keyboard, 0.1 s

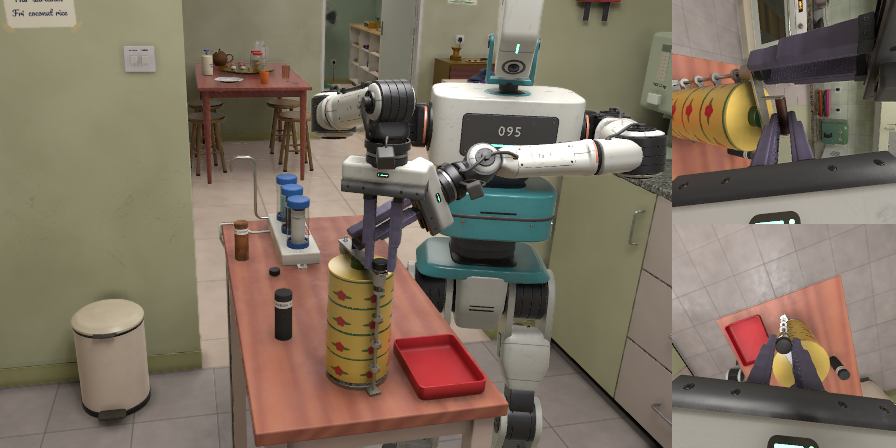R 84 427 956, 0 100 0, -97 0 26, 25. L 50 415 1029, -84 43 -34, -40 -90 -17, 15. Base. Camera 682, 1 36 93, 100 -3 0

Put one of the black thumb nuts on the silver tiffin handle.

R> a1 e10 x6 L> x5
